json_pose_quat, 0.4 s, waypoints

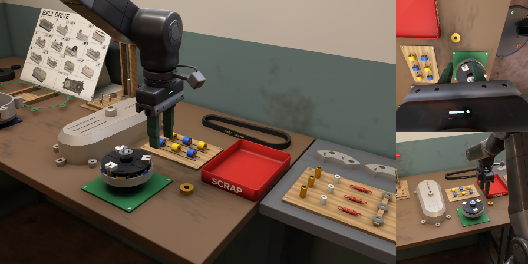R 480 -267 134, 0 0 -100, -90 44 0, 44. Camera -243 -365 497, 90 3 -43, 4 -100 2
{"arm": {"position": [0.480, -0.267, 0.134], "rotation": [0.002, -0.531, 0.847, -0.001], "gripper": 0.044}}

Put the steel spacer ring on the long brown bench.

{"arm": {"position": [0.489, -0.191, 0.121], "rotation": [0.000, -0.265, 0.964, 0.000]}}
